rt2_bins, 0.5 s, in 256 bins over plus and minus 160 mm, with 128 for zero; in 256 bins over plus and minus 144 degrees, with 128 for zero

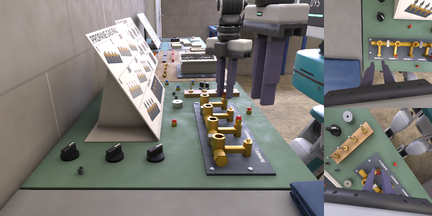R 377 3 57, 1 0 -100, -69 73 0, 22. L 360 280 147, 0 0 -100, 18 -98 0, 27. Base. Camera 531 757 316, 5 -93 -37, -100 -4 -3

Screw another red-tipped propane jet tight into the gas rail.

0 128 128 128 128 128 130 254 128 128 128 128 128 128 202 128 128 128
